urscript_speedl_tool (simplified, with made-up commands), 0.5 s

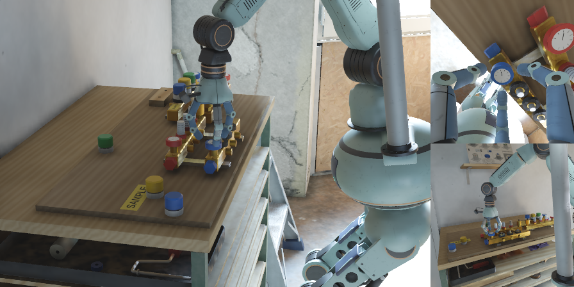R -8 590 1539, -1 100 -2, -21 1 98, 53, tips 0 -35 147, 30 17 147, -30 17 147. Base. Camera 700, 0 37 93, 100 0 0

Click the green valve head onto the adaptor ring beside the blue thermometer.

speedl(in_tool([0.105, 0.094, -0.094, 0.16, 0.43, -0.51]), a=5)
rq_move(155)
set_thumb([0.000, 0.000, 0.000])
set_index([0.000, 0.000, 0.000])
set_middle([0.000, 0.000, 0.000])
set_base([0.000, 0.000, 0.000])
